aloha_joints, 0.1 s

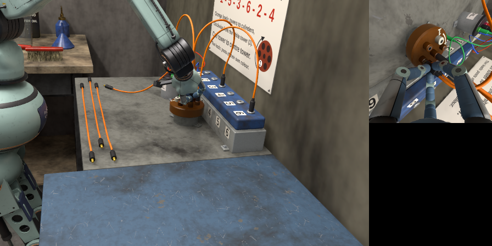R joints 29 46 91 62 55 -122, 584 -127 118, 40 58 -71, 50 51 70, 8, tips 0 -9 145, 13 4 145, -12 6 145. Torso joints 322. Base. Camera 192 -1217 552, 30 86 -42, 95 -29 8
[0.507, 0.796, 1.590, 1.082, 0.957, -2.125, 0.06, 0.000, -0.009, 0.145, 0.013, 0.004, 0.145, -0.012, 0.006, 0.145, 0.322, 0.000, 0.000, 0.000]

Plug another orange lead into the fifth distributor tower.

[0.505, 0.802, 1.588, 1.082, 0.955, -2.127, 0.00, 0.000, -0.004, 0.142, -0.001, 0.001, 0.138, 0.002, 0.000, 0.137, 0.322, 0.000, 0.000, 0.000]
